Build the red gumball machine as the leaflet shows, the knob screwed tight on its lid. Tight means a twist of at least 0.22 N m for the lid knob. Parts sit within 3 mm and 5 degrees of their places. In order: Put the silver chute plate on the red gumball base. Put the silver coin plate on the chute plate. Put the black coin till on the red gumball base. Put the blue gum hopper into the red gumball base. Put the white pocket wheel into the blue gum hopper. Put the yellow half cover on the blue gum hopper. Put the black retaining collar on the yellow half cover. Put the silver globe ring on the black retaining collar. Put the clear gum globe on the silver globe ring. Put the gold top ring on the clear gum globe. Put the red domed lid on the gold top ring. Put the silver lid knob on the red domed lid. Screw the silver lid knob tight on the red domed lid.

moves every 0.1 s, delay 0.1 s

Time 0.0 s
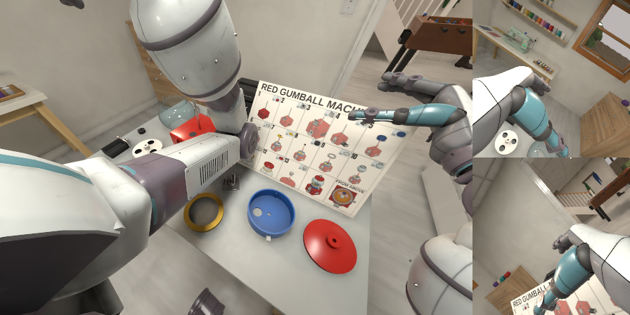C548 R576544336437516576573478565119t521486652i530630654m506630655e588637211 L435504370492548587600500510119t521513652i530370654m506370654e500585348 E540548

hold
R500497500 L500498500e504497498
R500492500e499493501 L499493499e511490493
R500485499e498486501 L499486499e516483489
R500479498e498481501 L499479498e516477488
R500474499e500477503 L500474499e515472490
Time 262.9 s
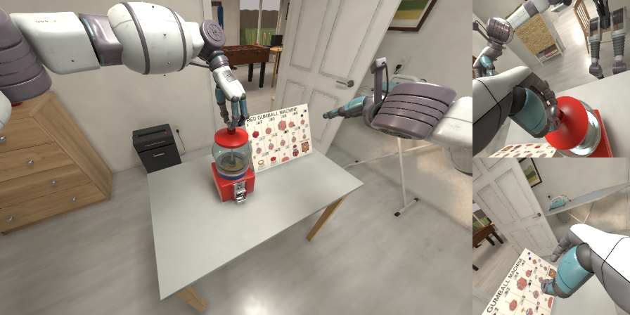C542 R584560378466558574591500542027t521525653i522592655m509554593e666543255 L495570381502600500446500584024t522465653i535420654m508421653e409511326 E500541

L502501500500551502500t501476493i497514496m500511496e551499514
L501501500500551502500t501490498i499506499m500504499e546493509
L501501500501549502500t501500500i500499500m500499500e538487504
L501500500500534502500t501500500e527486501
L501500500500515502500t500501500i500499500m500499500
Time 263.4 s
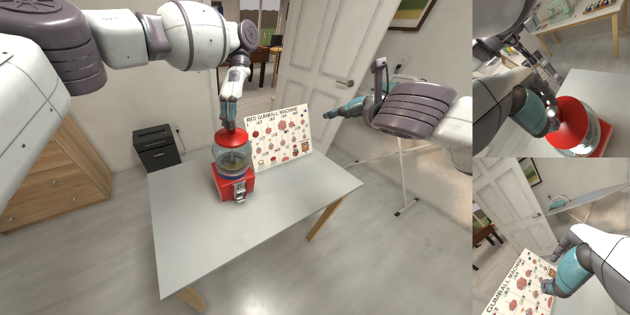C541 R584560378466558574591500542027t521525653i522592655m509554593e666543255 L496570381501600500526500596027t523467653i535418655m508420654e428508331 E500541

Lm500499500
Lt499502500i500498500m500497500
Lt499504500i500496500m500495500
L500500500t500504499i500496499
Lt500502500i499497500m500497500
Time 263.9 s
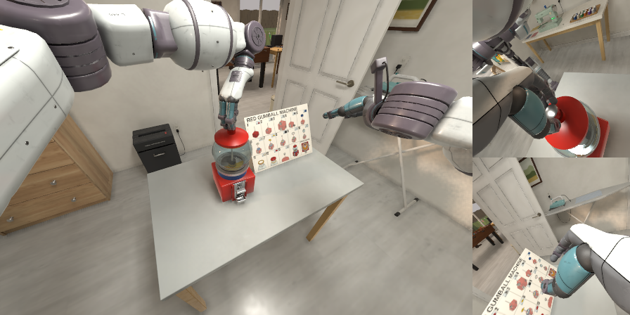C542 R584560378465558574591500542027t521525653i522592655m509554593e666543255 L496570381500600500529500596035t522470653i535415654m508416654e430507331 E500541

L500500500500486500500m500498500e493501499
L499500500500464500500t499500501e480501497
L498500501500450499500e465500493
L497500501500446499500m501499501e455497488
L498499500500445498500
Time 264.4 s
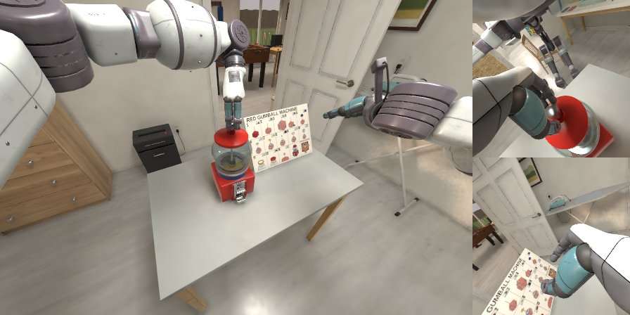C542 R584560378465558574591500542027t521525653i522592655m509554593e666543255 L496570381498600501467499594037t521471653i534413655m508413654e418506328 E500541

L499499499500445498500e443504483
L500499499500445498500
L499499499500445498500t500499500m500501500e447488472
L499499499500446498500t500495500i500504500m500504500e456474468
L500498499501448497500t500494500i500505500m500506500
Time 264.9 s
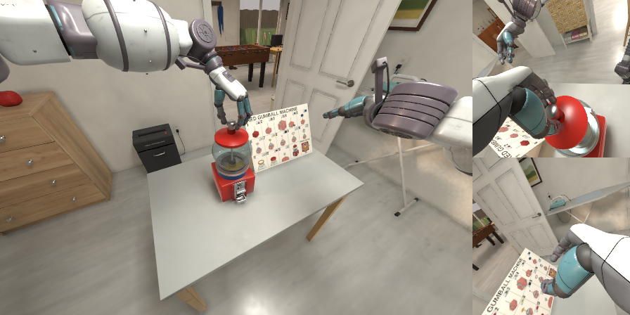C542 R584560378465558574591500542027t521525653i522592655m509554593e666543255 L496570381498600499402498522036t521470653i534414655m509414655e392501315 E500541

L500498499501460497500t500494500i500505500m500506500e478470473
Lt500500499i500505500m500506500e489488487
L501500500500505499500t501495499i500502500m500502499
L501502501500526500500t502483496i499507498m499507497
L500502501500540500500t503471491i498511496m499511494
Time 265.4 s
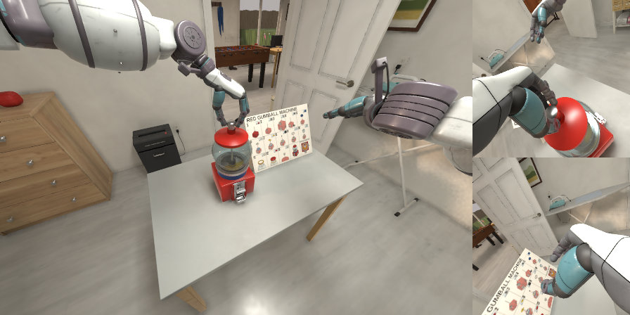C541 R584560378465558574591500542027t521525653i522592655m509554593e666543255 L495570381499600500400499504027t522467653i534420655m509420654e387499312 E500541

L501501501500548500500t502468489i498513495m499513494
L502501501500552500500i498514495m500514494e543526531
L502501500500554501500t501470490i498515496e553516530
L503501500500555501500e557510526
L503501500499555501500e557504520
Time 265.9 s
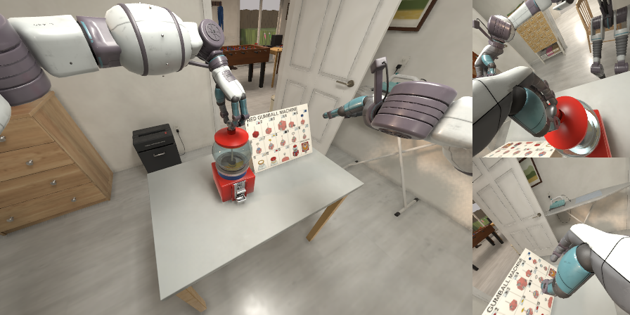C542 R584560378466558574591500542027t521525653i522592655m509554593e666543255 L495570381501600501445500583024t522464653i534420654m509420654e408512327 E500541

L502501500500555502500t501476493i498511497m499511496e555496515
L502501499500553502500t500491498i499504499m500504499e546494509
L502501499500550502500t500501500i500500499m500500499e540485504
L502501500500536502500i500499500m500499500e530478499
L501501500501516502500i500499500m500499500
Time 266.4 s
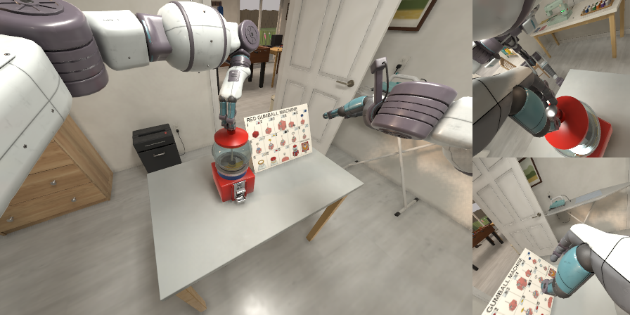C542 R584560378466558574591500542027t521525653i522592655m509554593e666543255 L496570381501600499530500595028t523466653i534418654m509419654e429507331 E500541

Lt499500500m500499500
L499500500500501501500t500502500i500498500m500497500
Lt499505500i500495500m500495500
Lt499506500
Lt499504500i499497500
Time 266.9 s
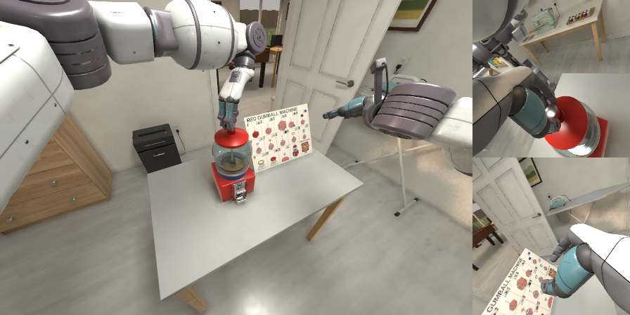C542 R584560378465558574591500542027t521525653i522592655m509554593e666543255 L496570381500600500533500594037t522471653i534413655m509414654e430506330 E500541

L500500500500486500500t500501500
L500501500501464500500t500499500m500499500e480502497
L498501501500449499500e466499493
L498499501500445499500e458495489
L498499500500445499500
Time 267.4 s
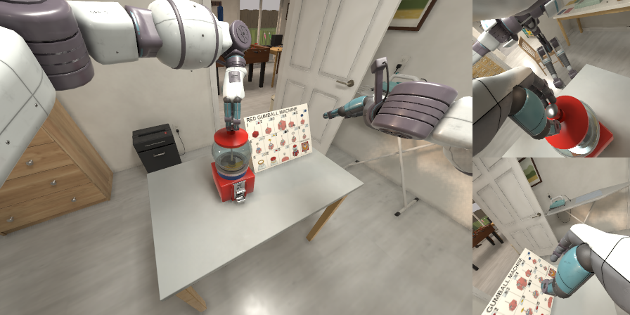C542 R584560378465558574591500542027t521525653i522592655m509554593e666543255 L496570381499600501470499595038t522471653i533412655m509413654e419505328 E500541

L499499499500445498500e442507484
L499498499500445497500e439501477
L499499499500445497500e446487472
L499498499500445498500t500496500i500503500m500503500e454476468
L500499499500446498500t500495500i500505500m500504500e465466466
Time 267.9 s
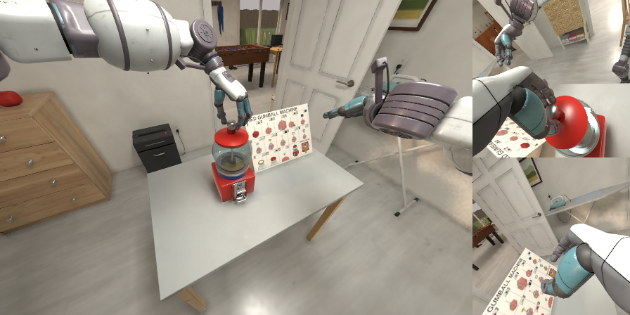C542 R584560378465558574591500542027t521525653i522592655m509554593e666543255 L496571381498600500403498525037t522471653i533413655m509413654e393500316 E500541

L500498499501460498500t500495500m500504500
L500498499501483498500t500496500i500505500m500504500e488491488
L501501500500506498500t500501500i500505500m500504500e493520505
L500502502500523499500m500504500
L500502502500532500500t500493498i500501499m500501499
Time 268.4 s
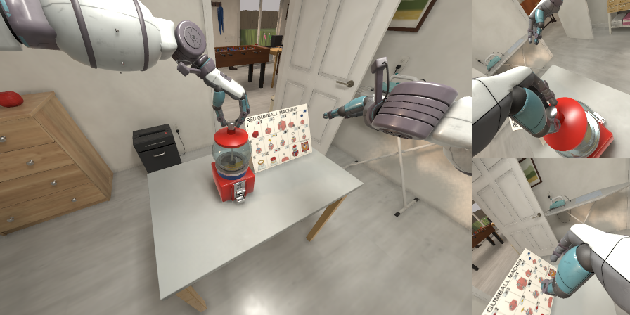C541 R584560378465558574591500542027t521525653i522592655m509554593e666543255 L496570381500600500400500505029t522469654i533420655m509419654e387500312 E500541

L501501501500539500500t501481495i499507497m499506497e525525524
L501501500500547501500t502470491i498513496m499511496
L501500499500553501500t502470490i498516495m499513495e550518530
L502500500499555501500e555513526
L502500500500555501500t503471490i498516495e555508522
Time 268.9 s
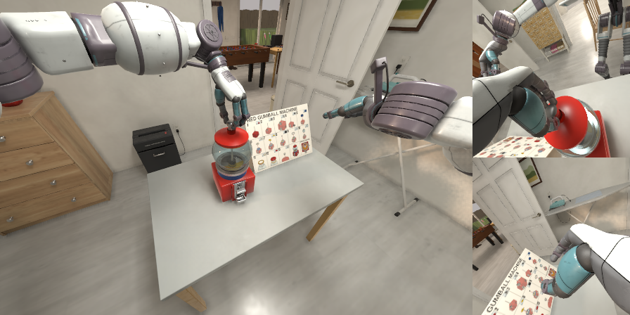C542 R584560378466558574591500542027t521525653i522592655m509554593e666543255 L495570381501600500439500579024t522464653i534419654m508420653e406511326 E500541

L502500499500554502500e553499515
L502500499500552502500t501482495i499510497m500508497e550493511
L501500499500550502500t500497500i500502500m500501500e541492507
L501500499500546502500t500501500i500499500m500499500e534480500
L500500500500529502500e524479498
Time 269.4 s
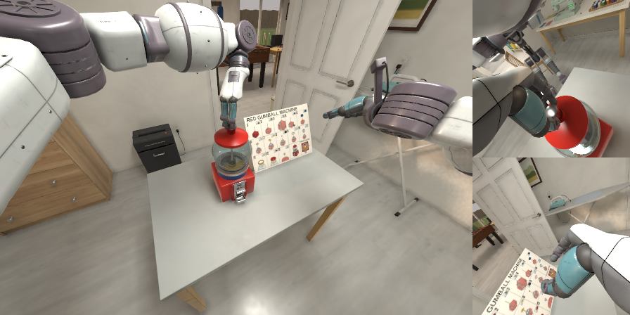C542 R584560378465558574591500542027t521525653i522592655m509554593e666543255 L496570381501600500533500595028t522466653i534418655m509419654e428507331 E500541

L500500500t500500499i500499500m500499500
Lt500500499i500499500m500499500
Lt500503500i500496500m500496500
Lm500496500
Li500498500m500496500
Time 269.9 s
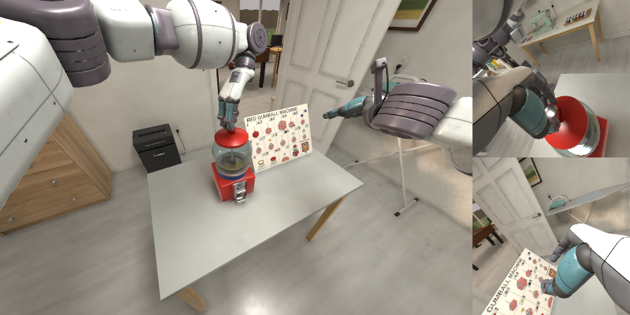C542 R584560378465558574591500542027t521525653i522592655m509554593e666543255 L496570381500600500536500593033t522469653i534414655m509416654e431505330 E500541

L501500500501489500500t500502500
L500500500501467500500i500499500e482503498
L498500500500451499500i500499500m500499500e469501495
L498500501499445499500e461498491
L498499500499445498500m500499501
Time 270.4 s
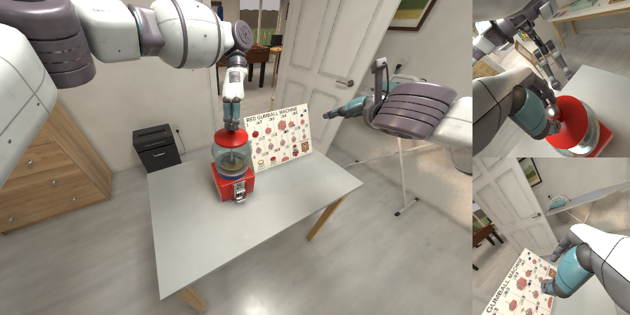C542 R584560378465558574591500542027t521525653i522592655m509554593e666543255 L496571381499600501475499597037t522470653i534413655m509414654e420505328 E500541

L499498499500445498500e443503484
L499498499500445498500
L499499499500445498500e446488473
L499499499500445498500t500498501i500503500m500504500
L500498499501446498500t500496501i500505500m501505500e462468466
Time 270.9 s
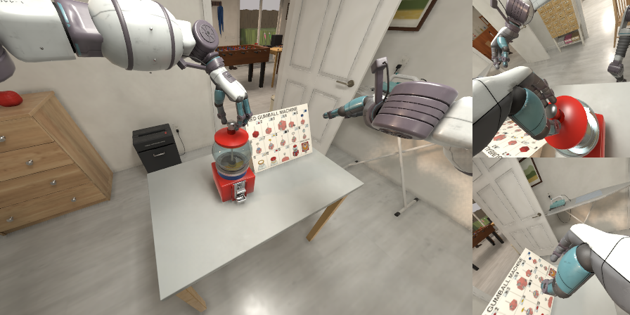C542 R584560378465558574591500542027t521525653i522592655m509554593e666543255 L495571381498600500405498530037t522470653i534413655m509413655e394500316 E500541

L500498499501458497500m501505500
L501498499t500495500i500505500m500505500
L501501500500504499500t500499500i500505500m500505500e494516504
L500501502500522500500t501489497i499504499m499505498e503530516
L500502502500533500500t502476493i498508497m499508496
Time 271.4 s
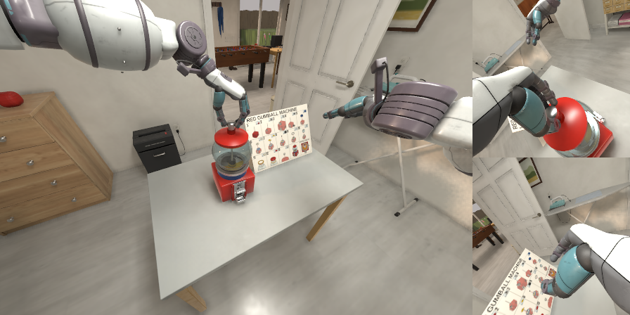C541 R584560378465558574591500542027t521525653i522592655m509554593e666543255 L496570381499600500400499508027t522467654i534420655m509420655e388499313 E500541

L500501501500540500500t502470490i498511496m499511495e525526524
L502500500500547500500t500473491i498513496
L502500500500553501500t500472491i498514496m500512495e547529531
L502501500499555501500t500472490m500512495
L502501500499555501500e557510523
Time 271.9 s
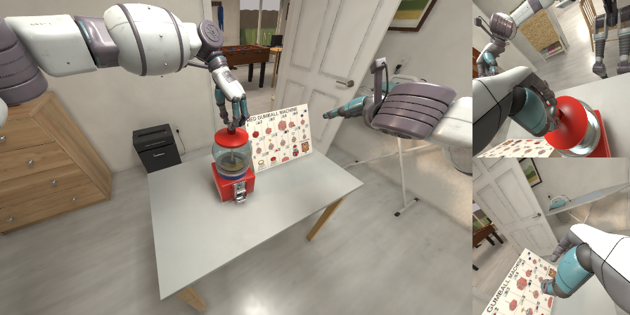C542 R584560378466558574591500542027t521525653i522592655m509554593e666543255 L495570381501600501442500582024t523464653i533419654m508420654e407514326 E500541

L502501500500555502500t500473491e556497516
L503500499501554502500t500485496i499508498m500507498e548493510
L502500499501552502500t500499500i500501500m500501500e542483505
L502501499500545502500t500501500i500499500m500499500e536468497
L501500499500526502500
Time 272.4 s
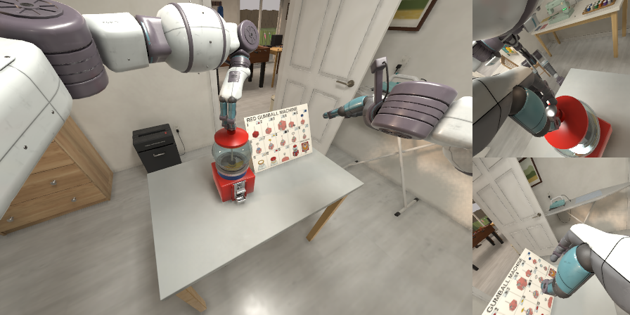C542 R584560378466558574591500542027t521525653i522592655m509554593e666543255 L496570381501600500532500595027t524466653i534418654m508420654e429507330 E500541

L501500500500509502500t499500500i500499500m500499500e510490498
L499501501500502501500t499500500i500499500m500498500
Lt499503500i500496500m500495500
Lt499505500i500495500m500494500
Li500496500
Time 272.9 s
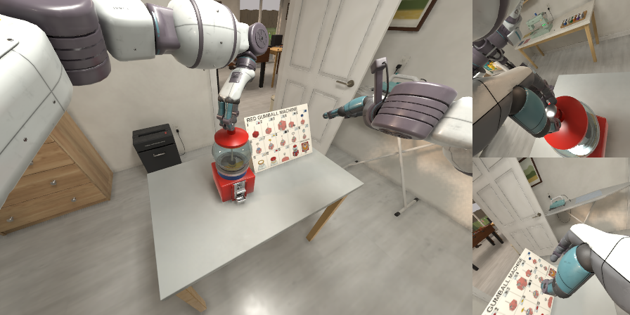C542 R584560378465558574591500542027t521525653i522592655m509554593e666543255 L496571381500600500540500592035t523469653i534414654m508415654e432504330 E500541

L501500499500495500500t499502500i500499500m501498500
L501500500501475500500e489502499
L499500501501456500500e477501497
L497499501500447499500e464499493
L498499500499445498500e455498489
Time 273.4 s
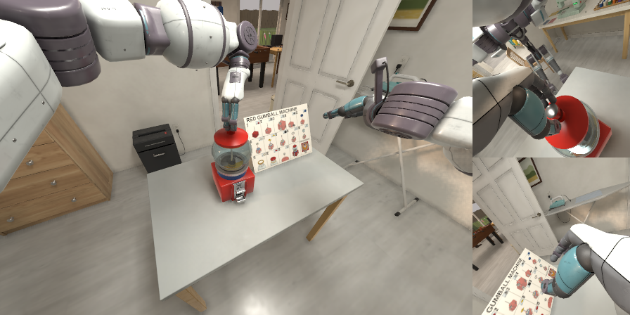C542 R584560378465558574591500542027t521525653i522592655m509554593e666543255 L496571381499600501487499599038t522471653i534413654m509413654e423504329 E500541

L498500500499445498500e446506487
L499499500500445498500
L499499500500445498500e443492475
L499498499500445498500t500497500i500502500m500501500e449480470
L499499499500445498500t500494500i500505500m500504500e457472467
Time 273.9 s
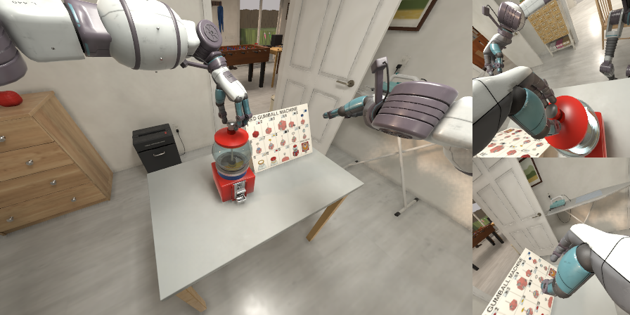C542 R584560378465558574591500542027t521525653i522592655m509554593e666543255 L496571381498600500409498541038t522471653i534413654m509413654e397500318 E500541

L500499499501451498500t500494500
L500499499501472498500t500495500i500505500m500504500
L500500499501496498500t500500499i500505500m500504500e490508498
L500501501500517499500t500500499m500504500
L500502502500530500500t500497499i500499500m500499500
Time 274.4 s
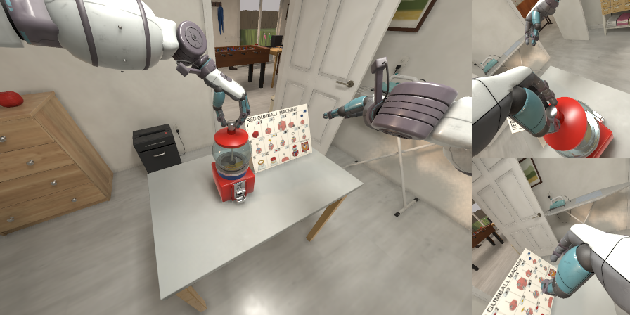C541 R584560378465558574591500542027t521525653i522592655m509554593e666543256 L496570381500600500400500508029t522468653i534420655m509419654e389498313 E500541

L501501502500537500500t501484497i499505498m499504498e522527523
L501501500500545500500t502473493i498511496m499509496
L501500499500552501500t503468490i498516495m499513495
L502500500500555501500i498517495
L503500500499556502500m500513495e556512522
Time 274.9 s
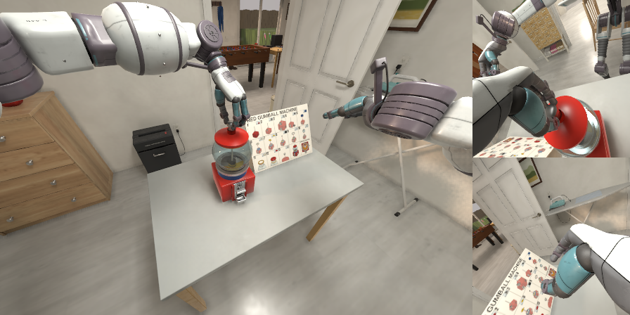C542 R584560378466558574591500542027t521525653i522592655m509554593e666543255 L495571381501600501440500580024t521464653i534419654m508420653e406512326 E500541

L502500499500555502500t503471490m500512495e556498517
L502500499500554502500t502479494i498511497m500509497e551494512
L501500499500552502500t500494498i499503499m500502499e544488507
L501500499500549502500t500500499i500499500m500499500e539471499
L501500499500533502500t499500500i500499500e526471495
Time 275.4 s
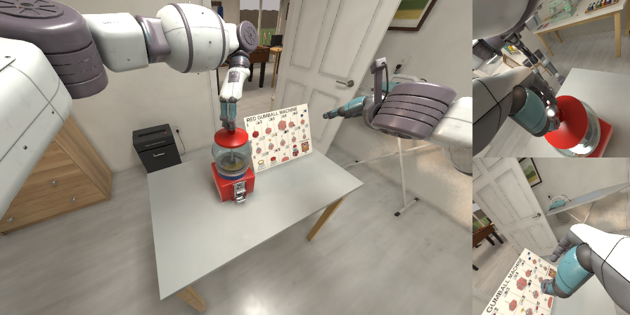C542 R584560378466558574591500542027t521525653i522592655m509554593e666543255 L496570381501600500532500595026t522465653i534418654m509419653e429507330 E500541

Lt499500500i500499500m500499500
Lt499500500i500499500m500499500
Lt500502500i500497500m500496500
Lt500505500i500495500m500495501
Lt500505500i499496500m500495501
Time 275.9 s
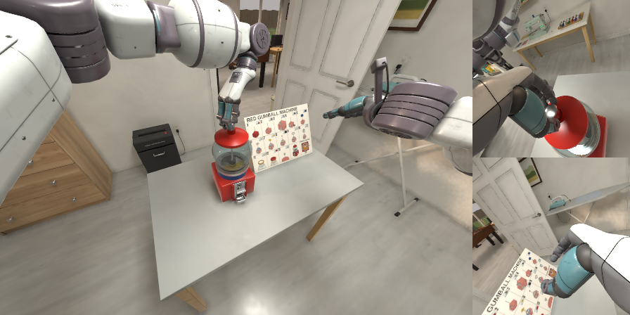C542 R584560378465558574591500542027t521525653i522592655m509554593e666543255 L496571381500600500542500591033t521469653i534415655m509416654e432503330 E500541

Lt500503500i499498500
L500500500501485500500m500499500
L500500501501462500500e482503498
L498500501500449499500e471501496
L497499501499445499500e461499492
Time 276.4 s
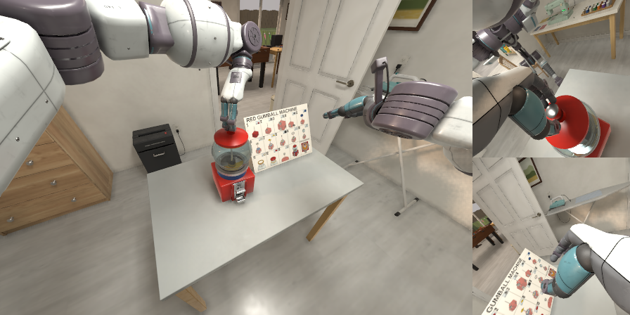C542 R584560378465558574591500542027t521525653i522592655m509554593e666543255 L496571381499600501498499600039t521472653i533413655m509413654e426504329 E500541

L498499500499445498500
L499500499500445498500e439516487
L499499500500445498500
L498499500500445498500t500499500i500501500e442497475
L499497500500445498500t500495500i500504500m500504500e450480469
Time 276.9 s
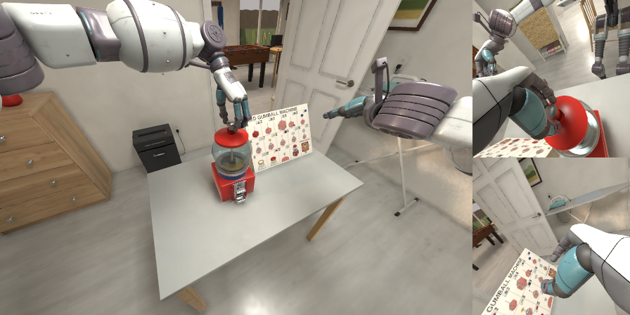C542 R584560378465558574591500542027t521525653i522592655m509554593e666543255 L496571381498600500409498542038t521471653i533413655m509413654e399505320 E500541

L499498499501445498500i500505500
L500499498501462497500t500495500i500505500m500504500
L500498499501487497500t500496500i500505500m500505500
L500501501500512499500t500501500i500505500
L501502502500532500500t501497500i500501500m500501500
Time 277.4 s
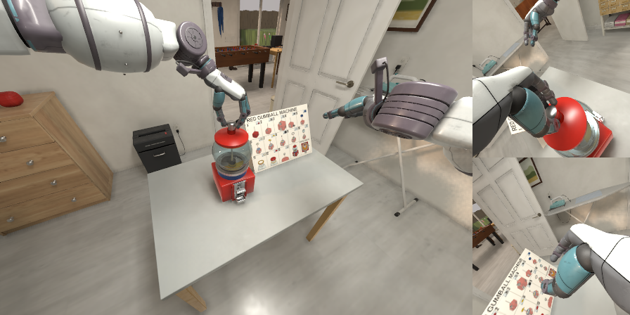C541 R584560378466558574591500542027t521525653i522592655m509554593e666543256 L496570381499600500401499515028t521468654i534420655m509419655e388500313 E500541

L501502502500543500500t501485496i499505498m500505497
L500501501500549500500t502473492i499510497m500509496e540527530
L501500500500553501500t502469489i498514495m499511495e550517528
L502500500500555501500i498516495m499512495e556509525
L502500499500555502500t502471490i497517495m499513495e558504522
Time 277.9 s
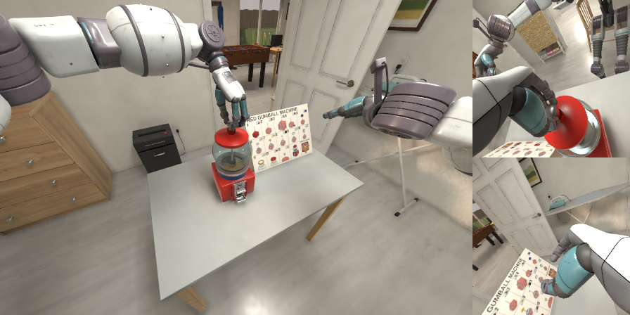C542 R584560378466558574591500542027t521525653i522592655m509554593e666543255 L495571381501600501445500583024t522464653i534419654m508420653e408512326 E500541

L502500499500555502500e555498516
L502500499500555502500t501481494i499511497m500508497e549495511
L502500499500553502500t500495499i500502500m500502500e544481504
L502500499500548502500t500500499i500499500m500499500e537466496
L501499499501530502500t500500499m500499500e523472495
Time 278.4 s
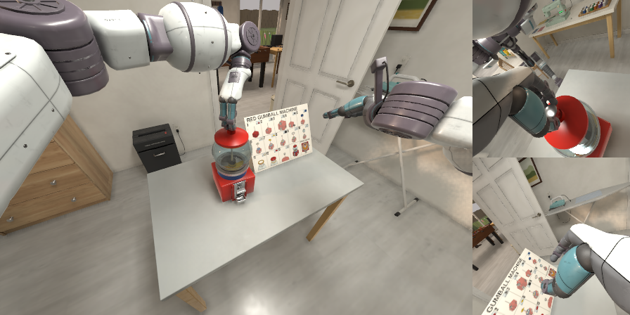C542 R584560378466558574591500542027t521525653i522592655m509554593e666543255 L496571381501600499542500591027t522466653i534418655m508420654e430505330 E500541

Lt499500500i500499500m500498500
L499500500500502501500t499500500i500499500
L499500501t499502500i500496499m500496500
Lt500503500
Li500497500
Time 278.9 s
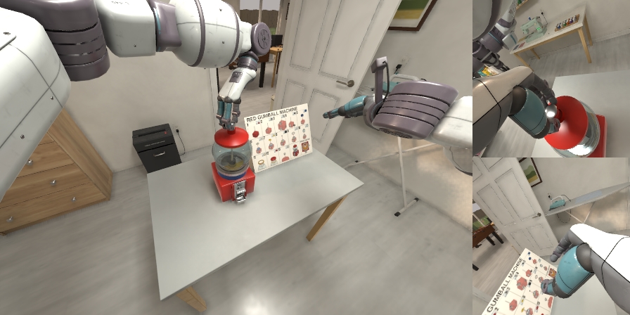C542 R584560378466558574591500542027t521525653i522592655m509554593e666543255 L496570381500600500546500589033t521469653i534415654m508416654e433502329 E500541

L501500499500493500500m500498500
L500500500501474500500e489502499
L499501501500456500500t500501500m501498501e479502497
L498500501500449499500e469500495
L498500501500447499500
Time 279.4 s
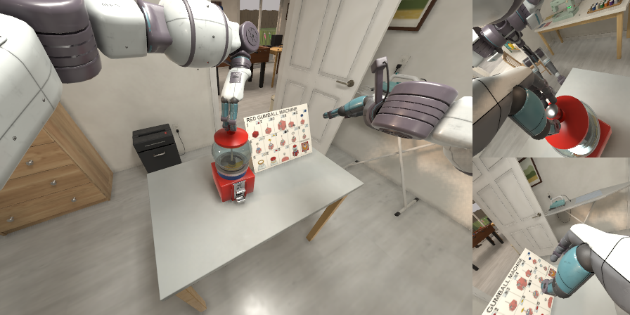C542 R584560378465558574591500542027t521525653i522592655m509554593e666543255 L496571381499600501494499600037t522471653i534413655m509413654e425503329 E500541

L498499500500447499500e445519492
L499500499499447498500e436533490
L498500500500447497500
L498498501500447498500t500499500i500503500m500502500e444495474
L499498499500447498500t500496500i500505500m500505500
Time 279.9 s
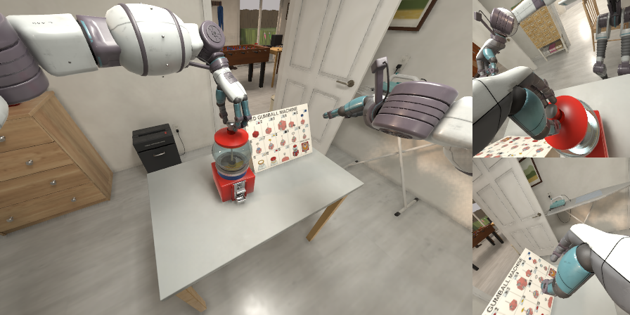C542 R584560378465558574591500542027t521525653i522592655m509554593e666543255 L496571381498600500413498550037t521471653i534414655m509414654e397509321 E500541

L500498498501454498500i500505500e461477471
L500498499501475498500t500496500i500505500m500505500
L500499500501500498500t500501500i500502500m500501500
L500502501500525499500t501491498i499504498m500504498
L501502502500541500500t502479494i498509497m499509496e530523524
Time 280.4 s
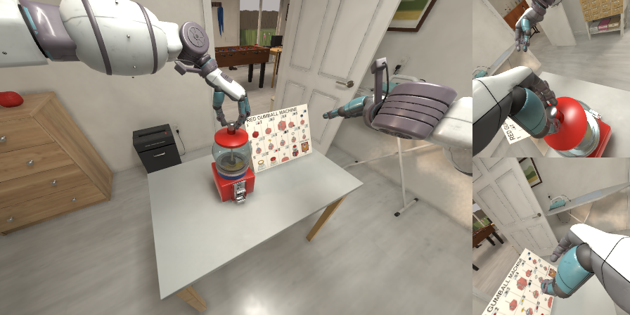C541 R584560378465558574591500542027t521525653i522592655m509554593e666543256 L495570381500600500404500526028t522468653i534420654m509419654e390507317 E500541

L501502502500547500500t502470490i498514495m499514494e541517526
L502500501500549501500t501472491
L502500500500549501500i498515495e550508522
L502500500500548501500
L502500500500548502500i498514496e548500514
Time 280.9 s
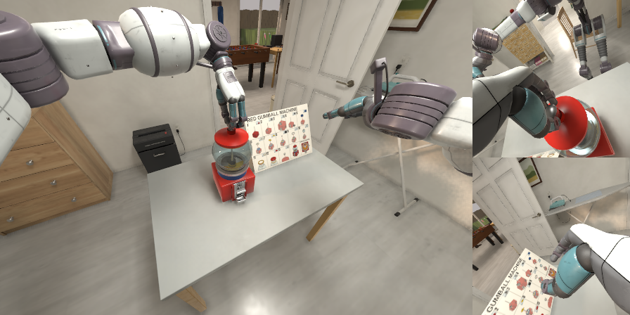C542 R584560378466558574591500542027t521525653i522592655m509554593e666543255 L495571381502600500459500591024t523465652i534420654m509420653e412514328 E500541

L502500500500549502500t500482495i498510498m500508497
L502500500501549502500t500496499i500502499m500502499e540491507
L502500500501543502500t500501500i500499500m500499500e536472500
L501500500500525502500
Lt499501500i499500500m500499500
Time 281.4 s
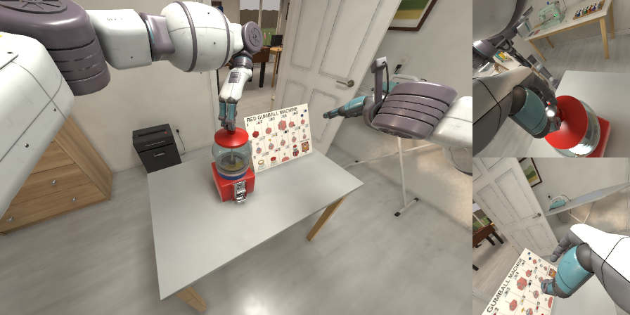C541 R584560378465557574591500542027t521525653i522592655m509554593e666543256 L495571381501600500532500595028t524467653i534418654m509419653e429507331 E500541

Lt499500500i500499500m500499500
Lt499503500i500497500m500496500
L500500500
Lm500497500
L501500500500486500500i500498500m500498500e495497498
